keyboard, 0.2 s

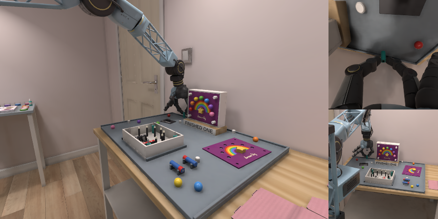R 122 222 949, 23 94 26, -76 1 65, 10, tips 0 -18 177, 30 124 157, 0 16 179, -30 124 157. Camera 280, 0 22 98, 100 1 0

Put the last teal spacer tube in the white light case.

> x10 thumb 0 1 -1 index 0 -5 4 middle 0 -2 0 ring 0 -5 4
